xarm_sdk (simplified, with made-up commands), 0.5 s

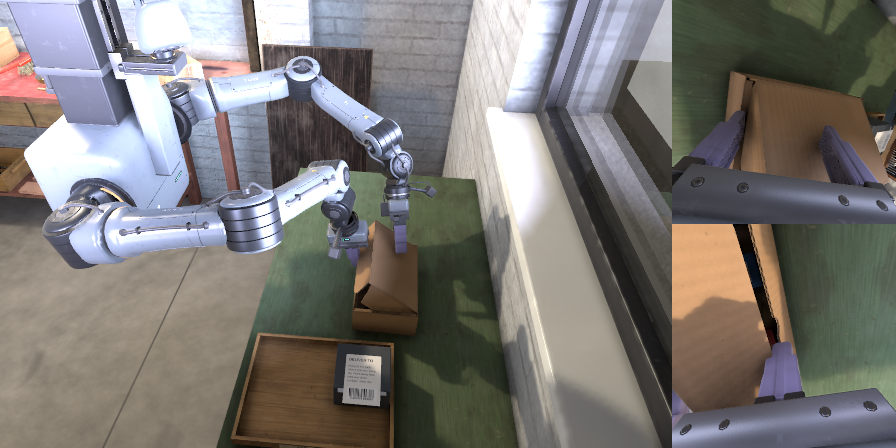R 535 26 99, 20 10 -97, -98 3 -20, 0. L 648 82 113, 14 -50 -86, 2 -86 51, 87. Base. Camera 586 -842 1000, -9 74 -67, 99 11 0
right.set_servo_cartesian([534.5, 26.0, 99.2, -168.2, 5.8, -90.3])
right.set_gripper_position(0)
left.set_servo_cartesian([647.7, 81.9, 113.5, 149.4, -6.2, 5.0])
left.set_gripper_position(790)
base.move(0.0, 0.0, 0.0)

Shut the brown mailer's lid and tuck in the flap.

right.set_servo_cartesian([538.4, 26.4, 92.5, -167.9, 6.1, -90.4])
left.set_servo_cartesian([641.6, 73.2, 85.2, 165.3, -6.8, 1.3])
left.set_gripper_position(797)
base.move(-0.2, 0.0, 0.0)
